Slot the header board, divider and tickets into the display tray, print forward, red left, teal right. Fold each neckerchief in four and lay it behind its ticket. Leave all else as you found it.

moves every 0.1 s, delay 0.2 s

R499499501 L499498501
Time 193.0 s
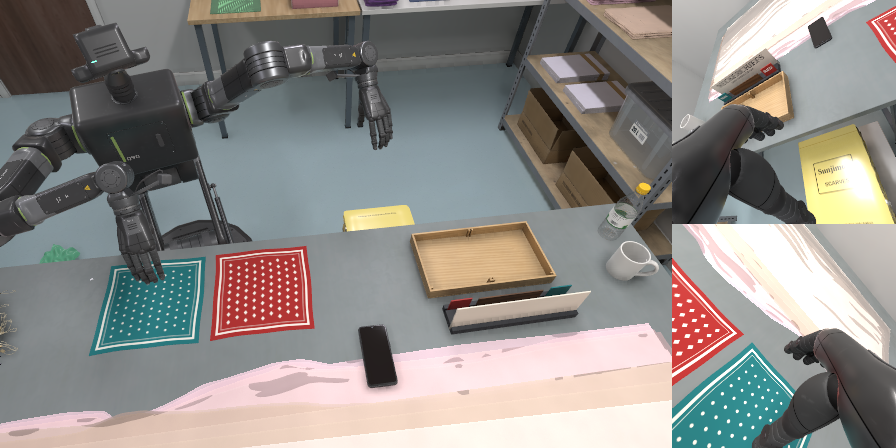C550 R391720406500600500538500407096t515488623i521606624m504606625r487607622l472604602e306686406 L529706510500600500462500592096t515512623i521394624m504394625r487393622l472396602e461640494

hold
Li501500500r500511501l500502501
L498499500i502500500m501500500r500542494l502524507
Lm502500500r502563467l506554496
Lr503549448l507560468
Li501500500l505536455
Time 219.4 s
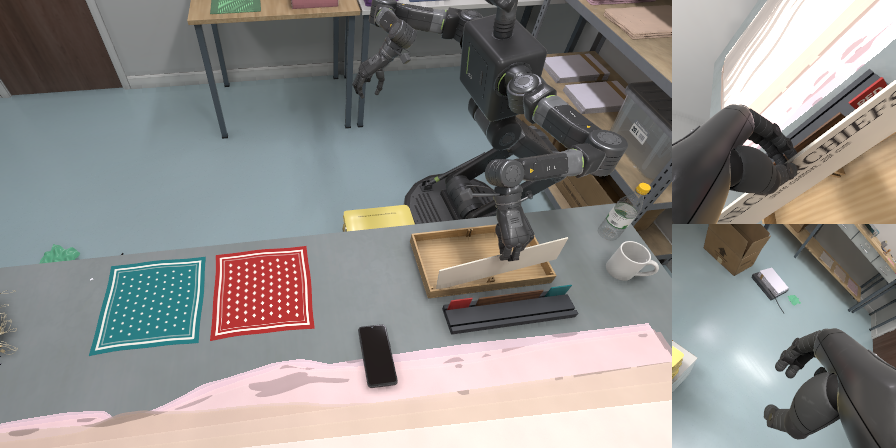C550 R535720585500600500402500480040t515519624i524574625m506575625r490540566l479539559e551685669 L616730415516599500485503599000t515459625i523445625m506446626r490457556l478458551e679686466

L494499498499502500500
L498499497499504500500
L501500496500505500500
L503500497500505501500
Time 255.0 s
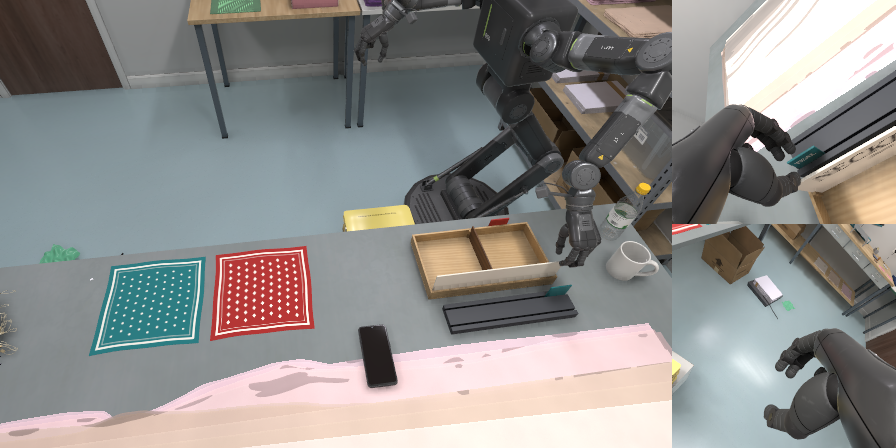C550 R536688585500600500402500480040t515519624i524574625m506575625r490540566l479539559e560675662 L657731409500600500486500599020t515471624i524435626m506436625r490460566l479461560e691628475

L501521496
L499512501
L499504502
hold
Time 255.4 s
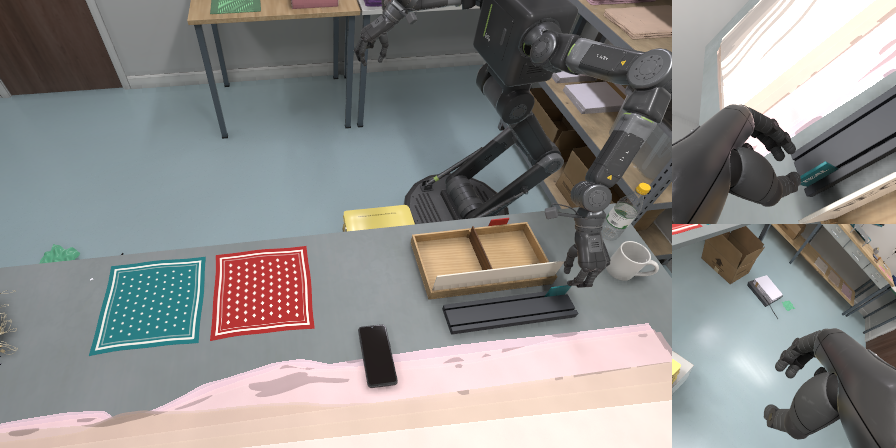C550 R536688585500600500402501480040t515519624i524574625m506575625r490540566l479539559e560675662 L659740403500600500487500599020t515471624i524435626m506436625r490460566l479461560e689635472

hold
hold
L500511501
L500523502499500500500
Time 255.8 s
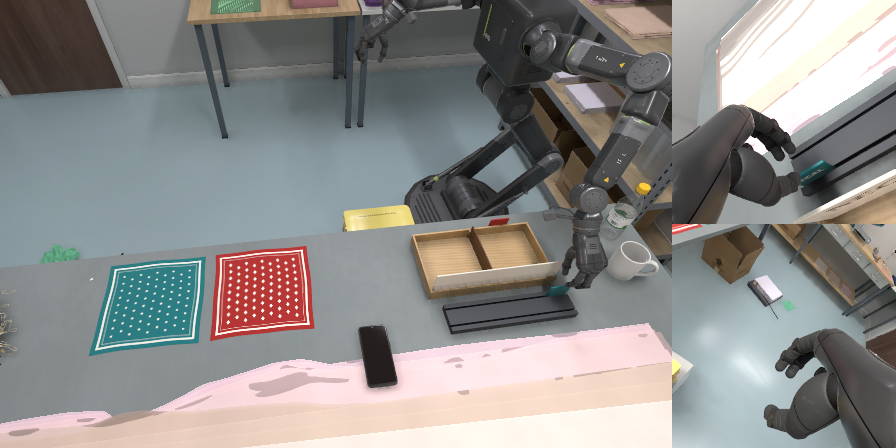C550 R536688586500600500402501480040t515519624i524574625m506575625r490540566l479539559e560675662 L659740404500600500487500599020t515471624i524435626m506436625r490460566l479461560e689635472

L500527503
L500522502t500497500i500505499m500502500
L500517501499500500500t500495500i500507500m500504501
L500514501t500495500i500506500
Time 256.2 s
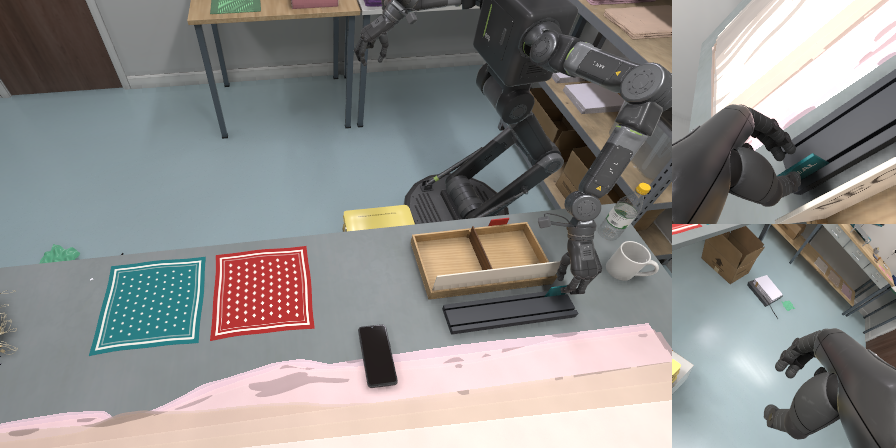C550 R536688585500600500402501480040t515519624i524574625m506575625r490540566l479539559e560675662 L660749404500600499487501599020t515470624i524436626m506436625r490460566l479461560e688640470

L500508501t500495500i500506500m500505500
Lt500495500i500507500m500506500
L500499501t500495500i500506500m500506500
Lt500495500i500505500m500506500
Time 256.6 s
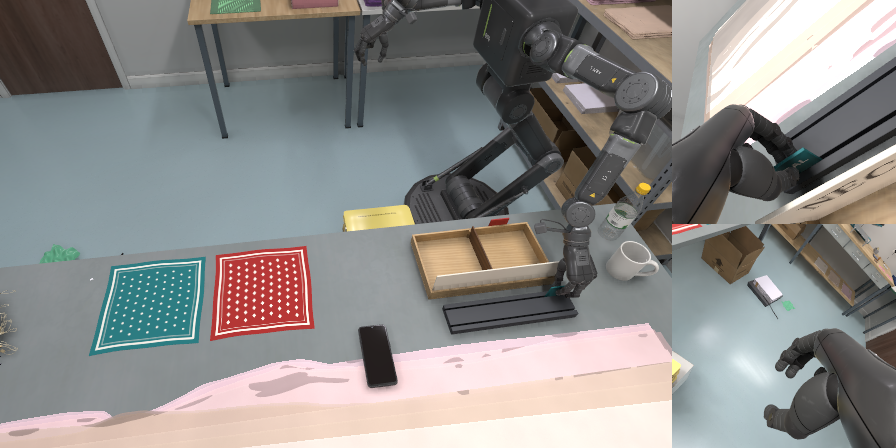C550 R536688585500600500402501480040t515519624i524574625m506575625r490540566l479539559e560675662 L660754404500600499487501599007t515464625i524444626m506441626r490460566l479461560e686645469

Lt500498499i499504499m500501499
L500496501t501493497i498506497m500502498r500500499l500500499
L500489501t501486495i498507497m500504497r500500497l500500497
L500476501t502482493i498507497m500505497l501500497
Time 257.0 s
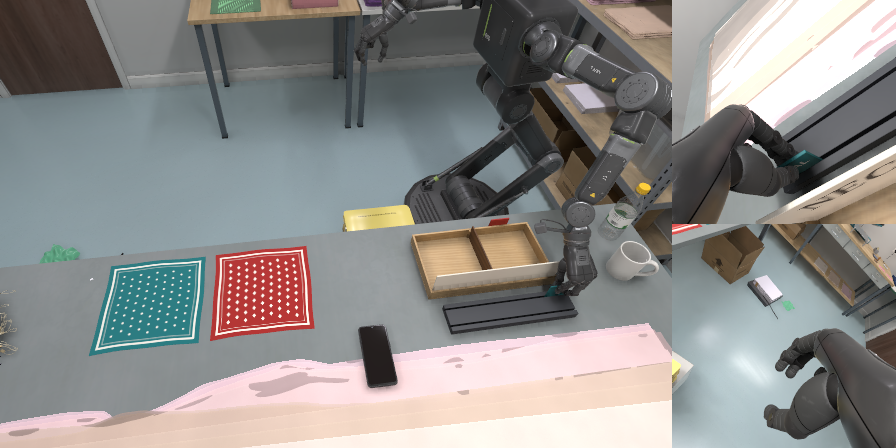C550 R536688586500600500402501480040t515519624i524574625m506575625r490540566l479539559e560675662 L659754404500600499487501599001t515464625i524449626m506446625r490460566l479461559e686645469

L500462501t502483494i499506497r500500497
L499452501r500500497l501499497
L499446502i499504498m499506497r500500497
L496450505500500500500
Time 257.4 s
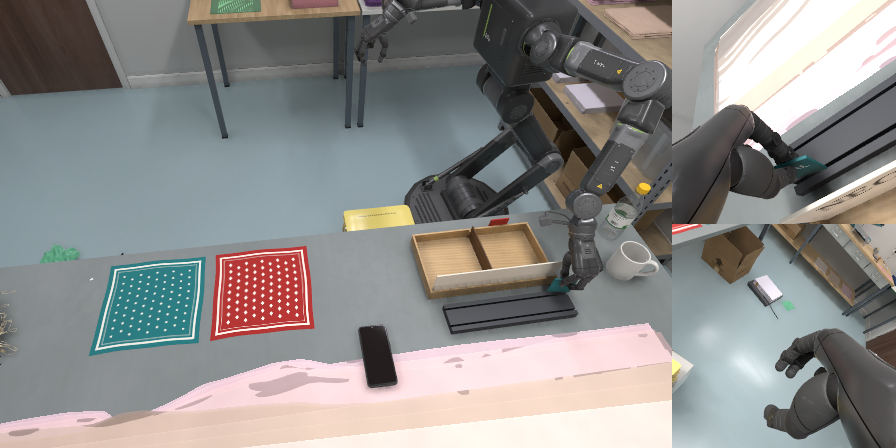C550 R536688585500600500402501480040t515519624i524574625m506575625r490540566l479539559e560675662 L659741404500600498487502599000t514463624i524451625m507446624r490460562l479461556e689635472

L490457510i498503498r500500497l500500498
L480470516500500501500
L472480523499500502500
L465491529498501503500t505484494r499499498l500499499
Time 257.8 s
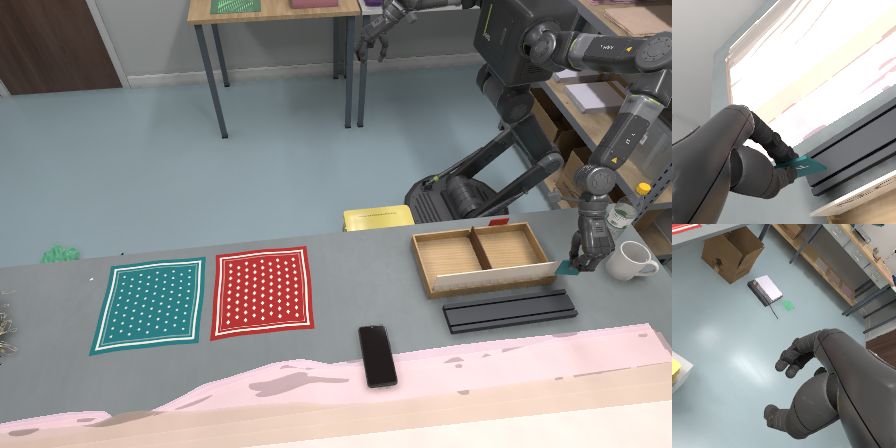C550 R536688586500600500402501480040t515519624i524574625m506575625r490540566l479539559e560675662 L656724407500600498487502599000t513463624i523450625m507446624r491460559l479460553e691624478

L460497534498501503500
L457501535499501503500
L456503536499500503500r500499499l500499499
L456504536498500503500
